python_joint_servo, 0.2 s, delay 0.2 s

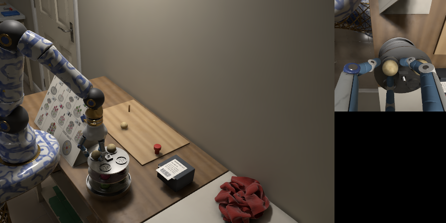R joints 52 4 7 130 -1 46 -16, 281 -228 1023, 0 0 -100, 87 -49 0, 49, tips 0 -33 147, 28 16 147, -28 16 146. Torso joints 577. Base. Camera -189 -1107 1861, 58 62 -53, 76 -64 9
arm.servo_j([0.910, 0.062, 0.115, 2.269, -0.012, 0.807, -0.272])
arm.gripper.move(0.049)
arm.move_thumb(0.000, -0.033, 0.147)
arm.move_index(0.028, 0.016, 0.147)
arm.move_middle(-0.028, 0.016, 0.146)
torso.move(0.577)
base.move(0.000, 0.000, 0.000)

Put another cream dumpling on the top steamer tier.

arm.servo_j([0.900, 0.029, 0.118, 2.232, -0.006, 0.878, -0.263])
arm.move_index(0.029, 0.016, 0.147)
arm.move_middle(-0.028, 0.016, 0.147)
